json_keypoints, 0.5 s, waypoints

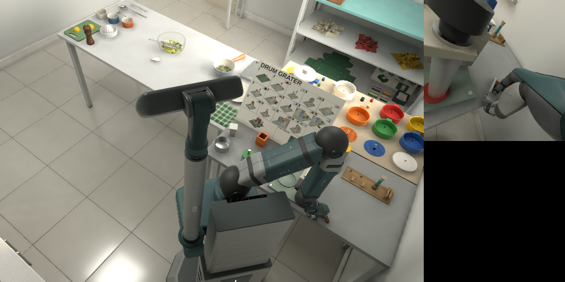R 27 -406 868, 2 0 -100, -15 -99 0, 10, tips 15 29 124, 15 64 125, 6 44 68. Base. Camera -472 267 2150, 60 -19 -78, -21 -98 7
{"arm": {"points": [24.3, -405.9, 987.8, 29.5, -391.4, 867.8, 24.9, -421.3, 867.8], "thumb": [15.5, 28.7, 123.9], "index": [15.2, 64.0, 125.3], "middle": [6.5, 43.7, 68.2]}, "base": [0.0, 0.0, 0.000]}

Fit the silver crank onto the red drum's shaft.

{"arm": {"points": [23.1, -414.2, 1009.0, 27.4, -403.8, 889.1, 24.4, -423.6, 889.0], "thumb": [16.5, 46.2, 118.9], "index": [18.3, 46.5, 119.2], "middle": [6.5, 43.8, 64.2]}}
